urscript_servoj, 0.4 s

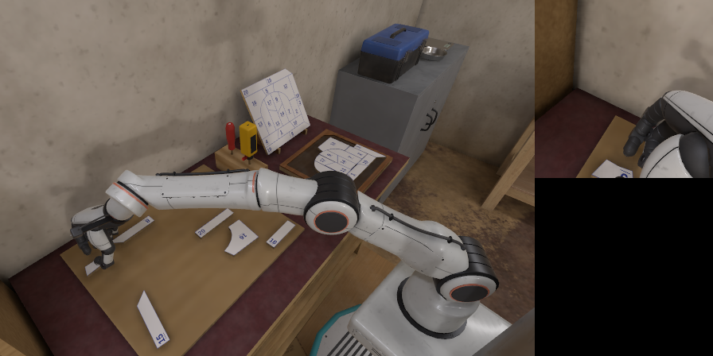R joints -41 55 45 -18 47 26, 717 600 40, -8 31 -95, 98 20 -1, 16, tips 24 40 154, 25 93 156, 9 62 105, -14 57 94, -30 55 85. Torso joints 408. Base. Camera 80 575 744, 54 -50 -67, -68 -74 1
servoj([-0.7079, 0.9535, 0.7794, -0.3055, 0.8212, 0.4481])
rq_move(226)
set_thumb([0.024, 0.040, 0.154])
set_index([0.025, 0.093, 0.156])
set_middle([0.009, 0.062, 0.105])
set_ring([-0.014, 0.057, 0.094])
set_little([-0.030, 0.055, 0.085])
set_torso([0.408])
set_base([0.000, 0.000, 0.0000])

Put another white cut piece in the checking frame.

servoj([-0.7010, 0.9556, 0.7953, -0.2752, 0.7890, 0.4522])
rq_move(225)
set_index([0.025, 0.094, 0.156])
set_middle([0.009, 0.062, 0.106])
set_little([-0.030, 0.056, 0.085])
set_base([0.000, 0.000, 0.0001])
